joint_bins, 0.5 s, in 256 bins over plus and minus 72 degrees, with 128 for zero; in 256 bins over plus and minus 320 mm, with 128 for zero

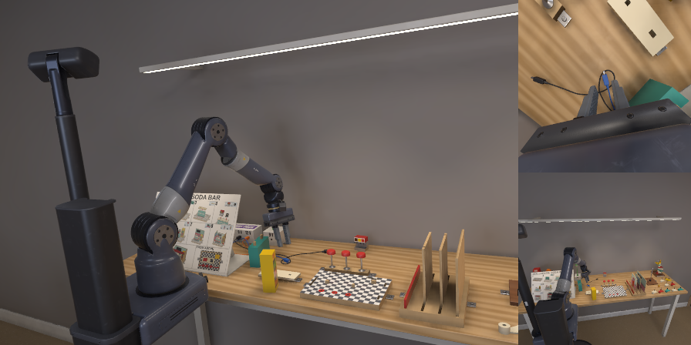R joints 20 46 82 -16 56 108, 495 -211 75, -12 -20 -97, -88 48 1, 28. Torso joints 592. Base. Camera -826 -893 618, 85 49 -18, 48 -87 -10

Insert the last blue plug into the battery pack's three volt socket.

128 137 129 126 119 132 55 128 128 128 128
